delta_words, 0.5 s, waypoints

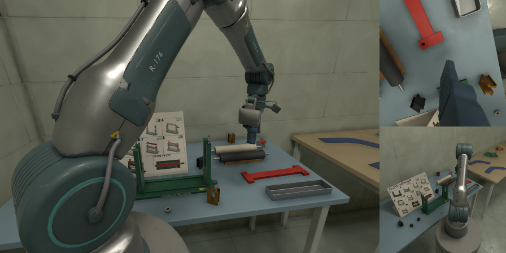R 236 281 635, -2 100 0, -50 0 -87, 80. Base. Camera 481, -1 33 95, 100 2 0

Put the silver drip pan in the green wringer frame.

R right 160 down 81 near 81 ccw 31 tipright 1
